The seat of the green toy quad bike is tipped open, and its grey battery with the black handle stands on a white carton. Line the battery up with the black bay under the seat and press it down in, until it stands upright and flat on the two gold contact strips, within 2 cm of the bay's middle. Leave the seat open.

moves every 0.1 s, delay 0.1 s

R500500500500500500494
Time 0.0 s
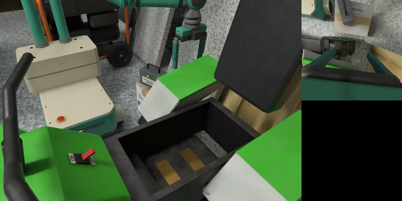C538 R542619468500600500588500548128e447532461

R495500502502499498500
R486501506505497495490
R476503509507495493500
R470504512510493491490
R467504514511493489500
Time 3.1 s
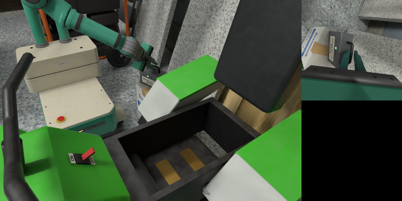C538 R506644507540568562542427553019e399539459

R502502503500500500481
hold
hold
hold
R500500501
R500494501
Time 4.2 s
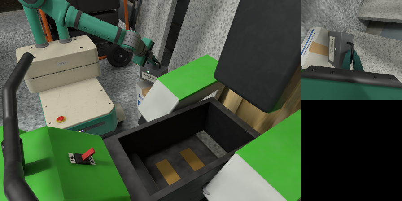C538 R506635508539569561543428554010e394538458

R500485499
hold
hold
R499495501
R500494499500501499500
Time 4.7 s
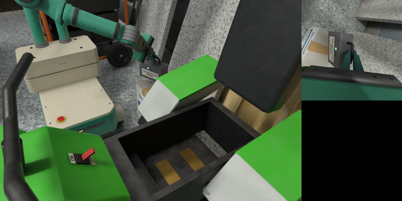C538 R506632509539568562542427554010e393538458

R501486496500502499500
R501477494501504500500
R501466492501507500500
R501457491500509499500e474495498
R501449488500512499500
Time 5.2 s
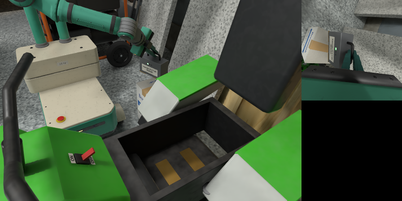C538 R507620505545569556548428550010e384537459

R501445484501514499500
R502445478501516499500
R504448473501518498500
R504452469501518498500
R503457466501518499500
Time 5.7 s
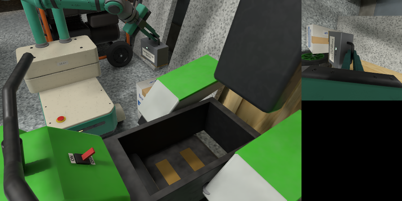C538 R508594493561569540561428532010e368532465

R503461463501519499500e485493514
R503466462500519499500
R503469461500518499500
R504472459500518498500
R504475458500519498500
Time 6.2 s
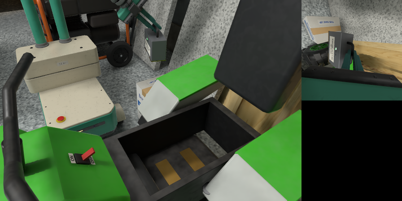C538 R509579472571569516569428509010e363528474

R504477458500519499500
R504479456500519499500
R504481455500518498500e510501514
R504484455500518499500e513503511
R504485455500518499500e517504511
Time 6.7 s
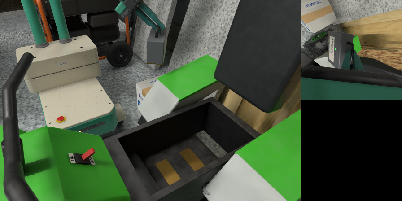C538 R511571447572569489567428484010e368528484

R504488454500519498500e519505510
R504490453500519499500
R505492453500518499500
R506493451499518499500
R506495450499518499500
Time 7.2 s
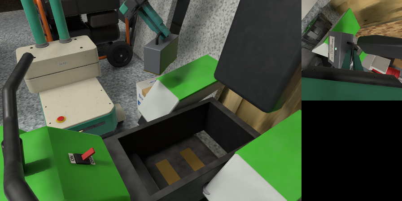C538 R514569421563569464557427461010e382532487

R507496449500518499500
R508499448500518499500
R509501447499517499500
R509505449499515500500
R510508451499514500500
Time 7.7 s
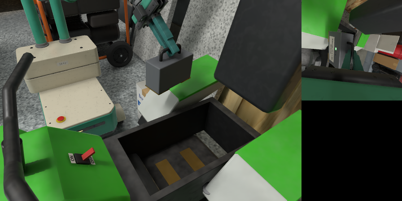C538 R519572392548569445541427445010e400538476

R512514454500511499500
R512520457500507499500
R512527463499503500500
R511533467
R510539474
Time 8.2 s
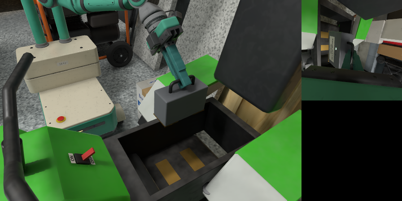C538 R526587369541568440533427440010e412539461

R508543479
R507546486
R505547490500500501500
R503545496502500502500
R501540498505500503500
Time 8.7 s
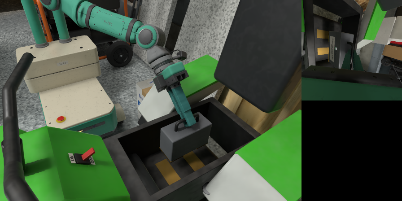C538 R529615360540570441533428439010e420538450

R500533501507499504500
R500526502508499505500
R499521503508500505500
R499517502506500504500
R499513502505499503500
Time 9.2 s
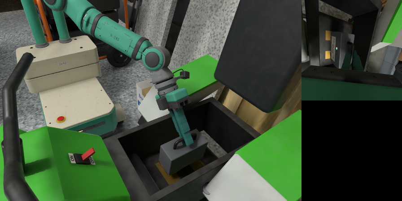C538 R529632360535580452539441429010e428536440

R500510501503500502500
R501508500501500501500
R500508500
R501506499
R499509500
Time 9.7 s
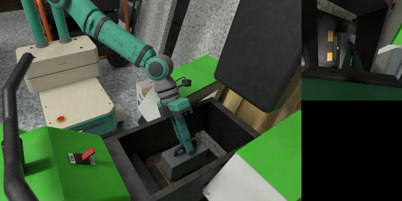C538 R530638359534582454540443428010e433534435

R497509501
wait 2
R497502502
R499501501501500501510
R499499501
R498500501
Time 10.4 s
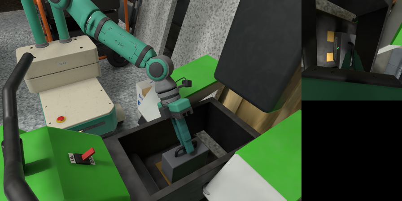C538 R531638359534582454540443428020e433534435

hold
R498500501500500500510
R497494504
R494486508501500500540
R492474510501501500540
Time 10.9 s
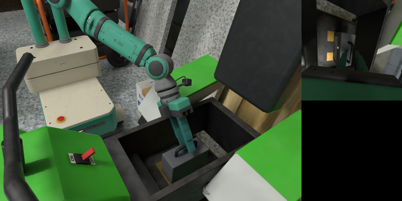C538 R530636360533583454540444428043e430535438

R492464511500501500521
R493458509
R495456507
R497456504
R498458502
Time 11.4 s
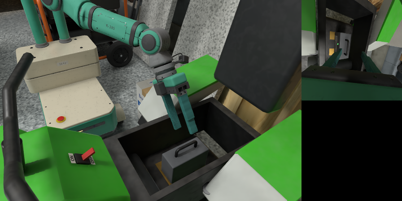C538 R526614365534583455540444427080e421538448

R499468501500500501500
R500479501
R501490500
R501497500
hold
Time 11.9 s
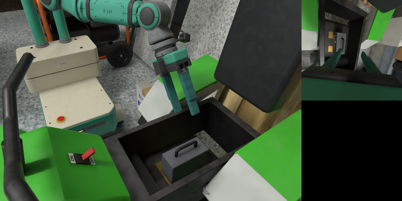C538 R526602366533583455540444427080e420538449

R500500500
hold
hold
hold
hold
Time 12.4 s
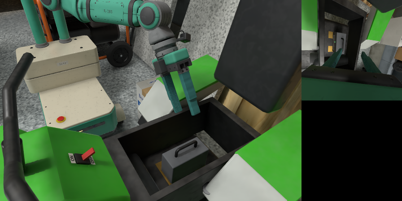C538 R526602366533583455540444427080e420538449

R500500500
R500500499
hold
hold
hold
hold
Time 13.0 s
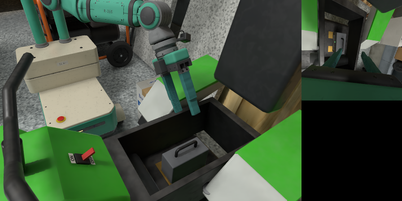C538 R526602366533583455540444427080e420538449

hold
hold
hold
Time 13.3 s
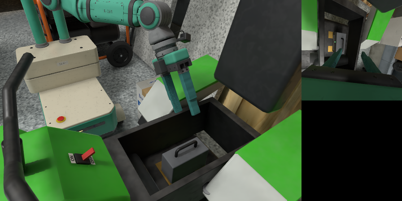C538 R526602366533583455540444427080e420538449

hold
R500500501
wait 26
R500499500
hold
R500500500
R500500499
R500500499
hold
hold
hold
hold
hold
R500500501
hold
hold
hold
hold
hold
hold
hold
hold
hold
hold
hold
hold
hold
hold
hold
hold
hold
hold
hold
R500500500
hold
hold
hold
hold
hold
R500499500
hold
R500500500
R500500499
hold
hold
hold
hold
hold
hold
R500500501
hold
hold
hold
hold
hold
hold
hold
hold
hold
hold
hold
hold
hold
hold
hold
hold
R500500500
hold
hold
R500500500
hold
hold
R500500500
hold
hold
hold
hold
hold
hold
R500500500
hold
hold
hold
hold
hold
hold
hold
hold
hold
hold
hold
hold
hold
hold
hold
R500500500
hold
R501500501
hold
hold
hold
hold
R499499499
hold
hold
hold
R500500500
R500500501
R500500500
hold
hold
R500500499
done
